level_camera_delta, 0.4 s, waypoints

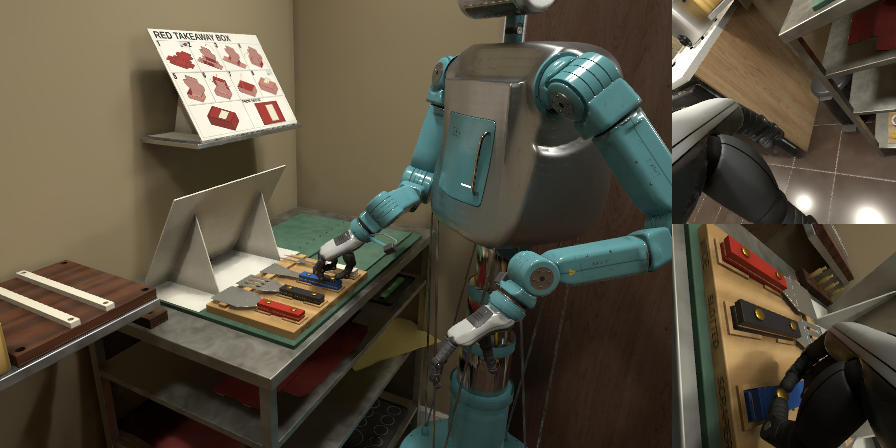R -10 521 1093, -12 97 22, -98 -8 -21, 2, tips 18 34 106, 18 57 108, 6 44 65. L 237 548 759, 0 100 0, 96 0 26, 96, tips 15 12 123, 21 -106 124, 4 -106 125. Base. Camera 1432, 0 32 95, 100 0 0

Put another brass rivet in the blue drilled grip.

R500502500477500495498t500503499i501496498m500500501 L500500500 B500500500
